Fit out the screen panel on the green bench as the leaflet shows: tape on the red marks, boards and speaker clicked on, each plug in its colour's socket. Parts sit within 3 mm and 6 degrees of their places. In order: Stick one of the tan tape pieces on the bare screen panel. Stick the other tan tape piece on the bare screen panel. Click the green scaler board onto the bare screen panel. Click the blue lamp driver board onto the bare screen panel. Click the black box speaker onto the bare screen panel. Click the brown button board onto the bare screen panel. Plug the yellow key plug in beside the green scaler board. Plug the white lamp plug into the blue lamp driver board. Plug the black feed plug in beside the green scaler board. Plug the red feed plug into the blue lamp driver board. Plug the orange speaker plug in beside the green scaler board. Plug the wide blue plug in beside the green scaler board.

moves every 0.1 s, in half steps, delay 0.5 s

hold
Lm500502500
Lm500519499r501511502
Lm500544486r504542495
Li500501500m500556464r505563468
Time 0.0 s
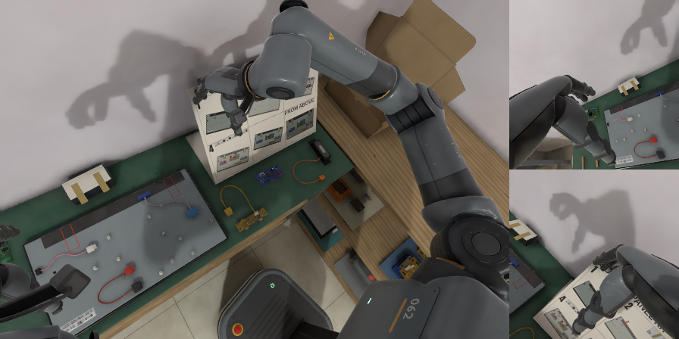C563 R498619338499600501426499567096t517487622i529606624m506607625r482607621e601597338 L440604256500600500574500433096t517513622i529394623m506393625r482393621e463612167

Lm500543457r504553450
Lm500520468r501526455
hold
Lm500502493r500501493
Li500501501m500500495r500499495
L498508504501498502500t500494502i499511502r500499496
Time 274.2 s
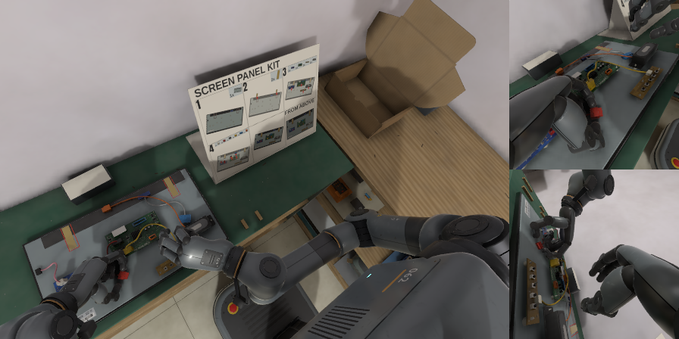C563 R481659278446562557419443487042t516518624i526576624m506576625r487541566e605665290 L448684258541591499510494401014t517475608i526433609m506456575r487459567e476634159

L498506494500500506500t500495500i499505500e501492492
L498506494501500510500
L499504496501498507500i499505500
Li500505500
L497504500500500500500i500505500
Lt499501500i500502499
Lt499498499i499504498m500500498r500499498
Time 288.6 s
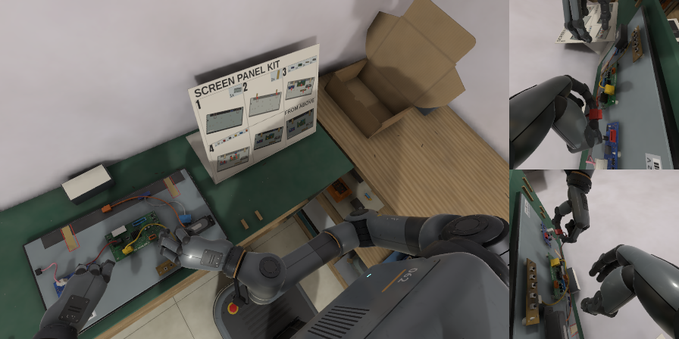C563 R481659278446563557419443487042t516518624i526576624m506576625r487541566e605665290 L436671259464579550453531417005t516469607i525442609m506455563r486457556e494633145

L490510498524512525500
L487508498524510525500
L489510499519510523500
L493512501513508515500
L497514500508504509500e500512513
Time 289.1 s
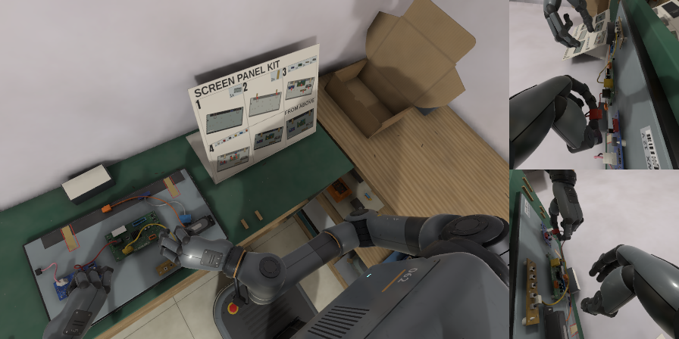C563 R481659278446563557419443487042t516518624i526576624m506576625r487541566e605665290 L433672259454556569437535430005t516469607i525442609m506455563r486457556e504646151

L500510500e500504503
hold
hold
L500500500
hold
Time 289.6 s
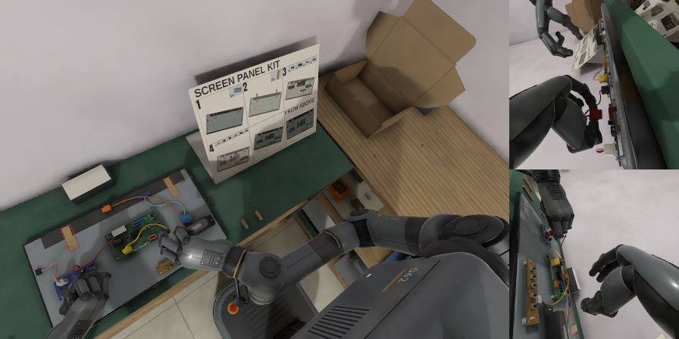C563 R481659278446563557419443487042t516518624i526576624m506576625r487541566e605665290 L430674259452533581425533442005t516469607i525442609m506455563r486457556e507654159

L498502501502502499500t502491496i499509495
L497502505503504500500
L498502504
L500504503
L500506500
L500504500
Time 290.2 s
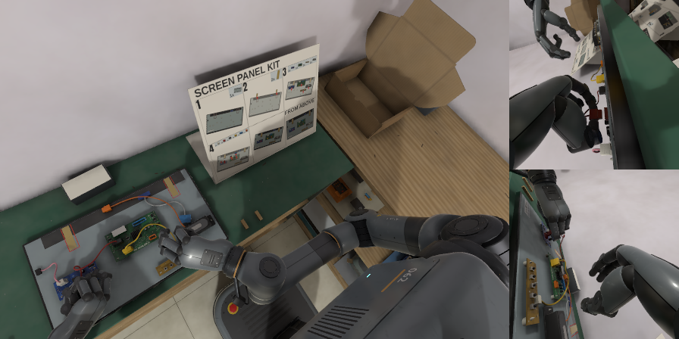C563 R481659278446563557419443487042t516518624i526576624m506576625r487541566e605666290 L430675259452532582425532443005t516469607i525442609m506455563r486457556e507654159

L499504498
L499504498
hold
hold
L500502500t504488495i499512493
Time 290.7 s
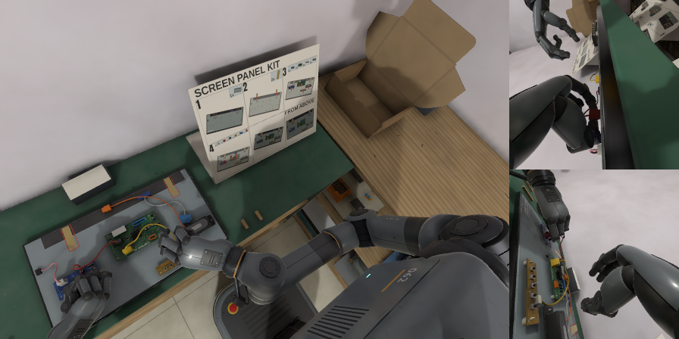C563 R481659278446562557419443487042t516518624i526576624m506576625r487541566e605666290 L430676260453531583424533445004t515469607i525442609m506455563r486457556e506655160

Lt504487495i499513493
L500502500500496500500
L502504499
L502504499502502499500
L500506500502510496500
